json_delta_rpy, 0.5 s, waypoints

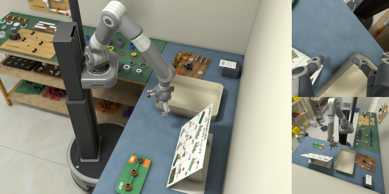R 425 -195 152, -8 9 -99, -35 93 11, 86, tips 0 -62 176, 30 122 160, 0 47 178, -30 124 157. Base. Camera 337 -1371 1413, 0 70 -71, 100 -1 0

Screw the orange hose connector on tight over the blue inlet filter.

{"arm": {"position": {"x": 45.4, "y": 133.5, "z": 4.6}, "rotation": {"roll": 2.9, "pitch": -0.6, "yaw": 6.9}, "grip": 0.36, "thumb": {"thumb_x": 0.0, "thumb_y": 18.6, "thumb_z": 0.1}, "index": {"index_x": 0.0, "index_y": 3.4, "index_z": -3.2}, "middle": {"middle_x": 0.0, "middle_y": -15.0, "middle_z": 0.0}, "ring": {"ring_x": 0.0, "ring_y": -0.1, "ring_z": 0.2}}}
